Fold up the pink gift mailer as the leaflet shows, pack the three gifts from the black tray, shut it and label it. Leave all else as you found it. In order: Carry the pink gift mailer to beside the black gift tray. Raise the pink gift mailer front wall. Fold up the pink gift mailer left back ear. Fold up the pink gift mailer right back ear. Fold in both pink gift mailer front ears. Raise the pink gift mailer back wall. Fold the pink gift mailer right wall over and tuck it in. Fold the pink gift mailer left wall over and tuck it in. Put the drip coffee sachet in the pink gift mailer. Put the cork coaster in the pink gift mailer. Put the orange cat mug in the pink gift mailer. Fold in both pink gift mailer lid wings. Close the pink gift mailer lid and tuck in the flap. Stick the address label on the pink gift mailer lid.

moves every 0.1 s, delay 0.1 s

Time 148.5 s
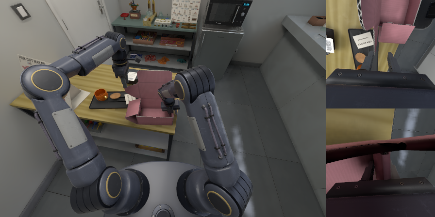C554 R519675364524597501597476498032e523560315 L448622383495600492499492400036e421559313 E500554

L502500503500500501500
L500499499
hold
L501511499
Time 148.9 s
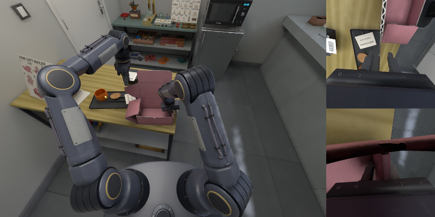C554 R519675364524597501597476498032e523560315 L449622385494599491499491400036e425563317 E500554

L500533496
L500538495500500500465
L500526496
L501510499
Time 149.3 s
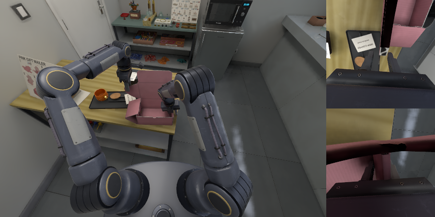C554 R519675364524597500597476498032e523560315 L448635384494599491499490400036e422565318 E500554

hold
hold
hold
hold
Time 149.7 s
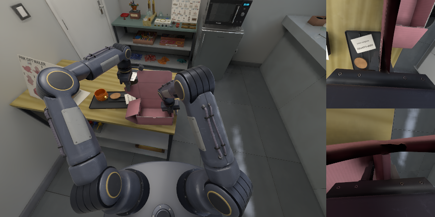C554 R519675364524597500597476498032e523560315 L448636384494599491499491400004e422565318 E500554

hold
L501499498
L501500495502500500500
L501501492504500500500
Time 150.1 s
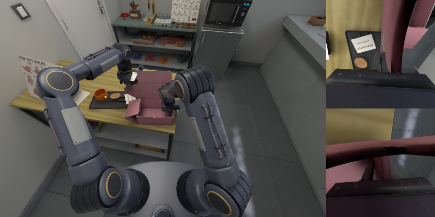C554 R519676364524597500597476498032e523560315 L448636383494600493499493400002e421564317 E500554

L501500489505501500500
L501500488504501500500e490492487
L501500488503501500500
L502501490501502500500
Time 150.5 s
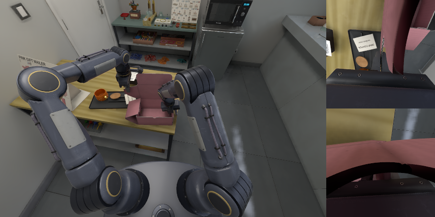C554 R519675364524597501597476499032e523560315 L448636381495600502501502400002e418560312 E500554

L502501492
hold
hold
L502502498
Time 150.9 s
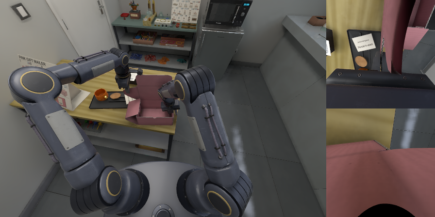C554 R519675364524597501597476499032e523560315 L448636379495600503499503400002e417558310 E500554

hold
hold
L503502498499500501538
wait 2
R505512498
hold
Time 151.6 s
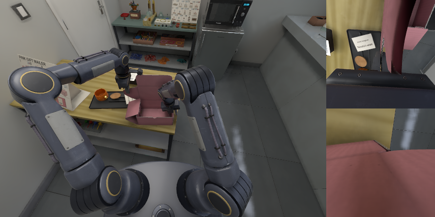C554 R519675364524597501597476499032e523560315 L448636378495600503499503400006e417558310 E500554

L501500500
L500499500
hold
L493498499
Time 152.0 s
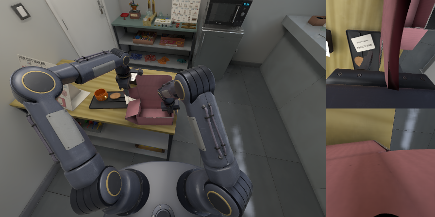C554 R519675364524597501597476499032e523560315 L448636378494600502499502400040e417559310 E500554

L479497500
L468496500
L466495500
L473498494497495497500
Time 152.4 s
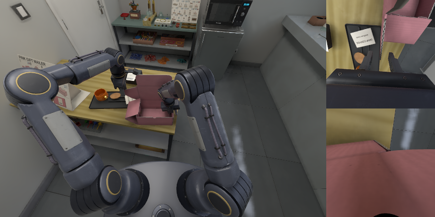C554 R519675364524597501597476499032e523560315 L438635378494600502499502400040e413558306 E500554

L486503484492485491500
L495507477489478488500
L498509476488476487500
L501510479487476487500
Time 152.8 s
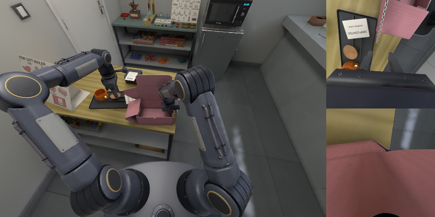C554 R519675364524597501597476499032e523560315 L432637372508599491521489403040e407559304 E500554

L503511483487475486500
L505511488488476486500
L506512491488476487500e484516500
L507514493487476487500
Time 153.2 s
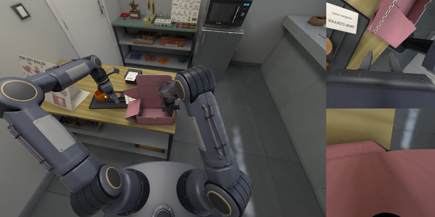C554 R519675364524597501597476499032e523560315 L433641366531593481547468418040e403563303 E500554

L508514495488476486500
L508513496488476486500
L508513496488476487500
L508514497488475487500
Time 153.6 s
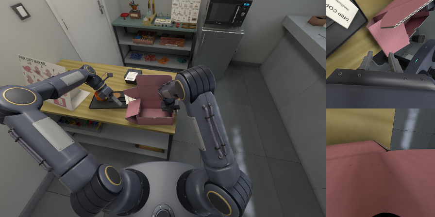C554 R519675364524597501597476499032e523560315 L436648363559579481564440451040e395571302 E500554

L507513498488476486500
L506513498488476486500
L506513498488476486500
L505510498491482490500
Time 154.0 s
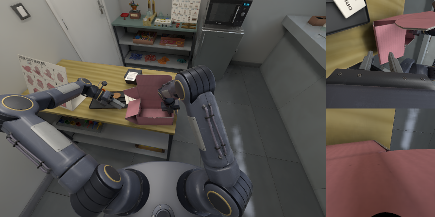C554 R519675364524597501597476499032e524560315 L439653362576564492562424483040e390576300 E500554

L503504499495491495500
hold
hold
hold
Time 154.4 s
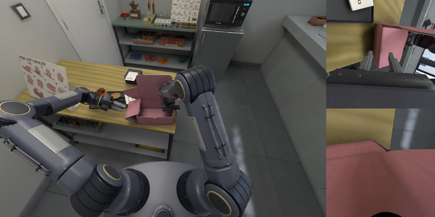C554 R519675364524597501597476499032e524560315 L440656362583556500556417500040e387579298 E500554

hold
L502500500
hold
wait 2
L517506499
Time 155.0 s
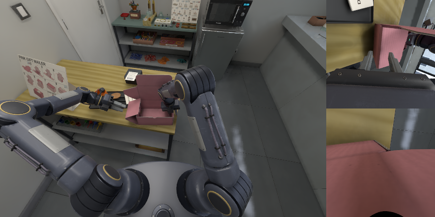C554 R519675364524597501597476499032e524560315 L440656362583556500556417500040e387579298 E500554

L533511499
L539503499500500508500
L537491499500500518500
L531488499501500526500
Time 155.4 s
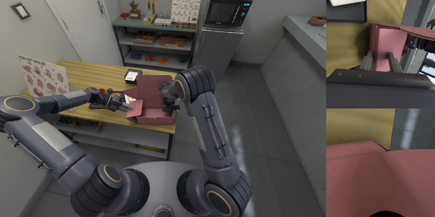C554 R519675364524597501597476499032e524560315 L453658362578562500562422500040e390577301 E500554

L526492499500500529500
L519496500500500525500
L514498500500500520500
L507500500500500511500
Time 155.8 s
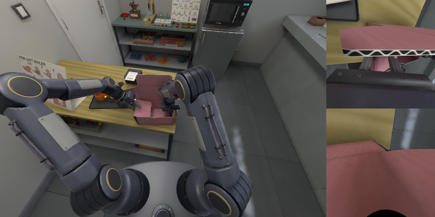C554 R519675364524597500597476499032e523560315 L462655362547588500588453500040e412557304 E500554

L503500500500500504500
L501500500
hold
L502501500500500501500
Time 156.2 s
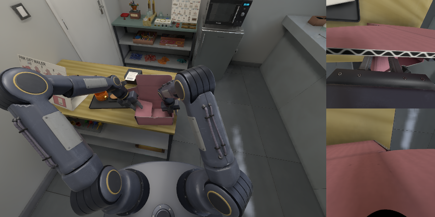C554 R519675364524597500597476499032e523560315 L463655362543590500590457500040e414556305 E500554

L503507499500500509500
L504515499500500517500
L505521499500501520500
L502524500500500521500
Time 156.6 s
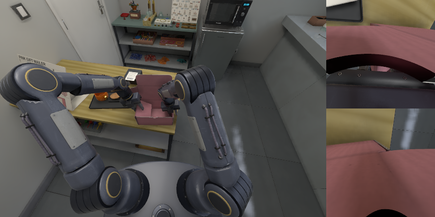C554 R519675364524597500597476499032e523560315 L464660362528596500596472500040e420554307 E500554

L499525500500500522500
L497523499501500521500
L496516499501500520500
L495509500500500518460e534503509
